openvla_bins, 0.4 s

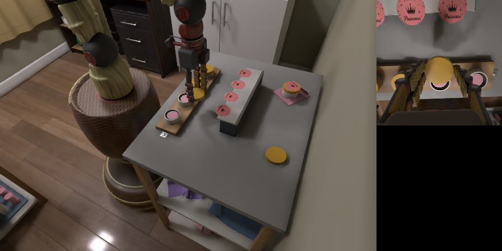R 26 -119 773, 8 64 76, -47 70 -54, 57. Base. Camera 601, -7 -65 -76

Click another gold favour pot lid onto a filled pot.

110 126 140 128 128 128 93 128 128 128
